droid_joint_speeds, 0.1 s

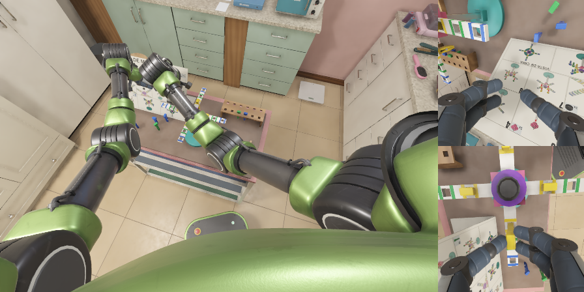R joints -30 39 74 -33 -89 -128, 659 49 296, -1 0 -100, -88 47 1, 7, tips 0 -13 145, 12 12 146, -12 12 146. L joints -1 48 52 -8 -78 -111, 787 157 273, 8 -49 -87, 50 77 -39, 23, tips 0 21 146, 12 -19 147, -12 -19 147. Torso joints 750. Base. Camera 97 -12 934, 43 -10 -90, -22 -98 0

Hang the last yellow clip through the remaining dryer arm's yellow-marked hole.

[0.00, -0.05, -0.03, 0.00, 0.07, 0.04, 1.00, 0.000, 0.000, 0.000, 0.000, 0.000, 0.000, 0.000, 0.000, 0.000, 0.10, 0.07, -0.13, 0.12, 0.04, -0.08, 0.82, 0.000, 0.000, 0.000, 0.000, 0.000, 0.000, 0.000, 0.000, 0.000, 0.000, 0.000, 0.000, 0.00]
